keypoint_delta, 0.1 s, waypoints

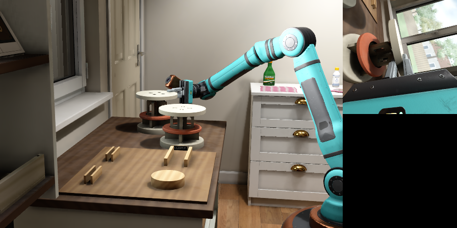R -4 352 2127, -80 -1 -60, 1 -100 0, 16. Camera 515, 0 21 98, 100 -1 0

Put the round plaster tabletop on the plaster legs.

R499502500501484500501516500
